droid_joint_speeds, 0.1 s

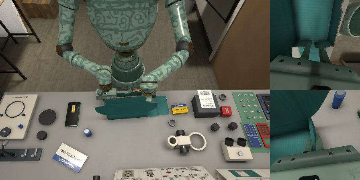R joints 34 23 -61 96 24 -82 85, 513 -100 809, 65 3 -76, 4 -100 0, 8. L joints 54 19 -59 81 94 -122 -8, 481 116 848, -8 0 -100, -99 15 8, 29. Torso joints 361. Base. Camera 923 43 1683, -52 1 -85, 3 100 0

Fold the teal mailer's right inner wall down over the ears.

[-0.01, 0.01, 0.00, 0.03, -0.01, -0.02, 0.01, 0.96, 0.30, 0.30, -0.05, 0.51, 0.71, -0.49, 0.64, 0.74, 0.001, 0.000, 0.000, 0.00]
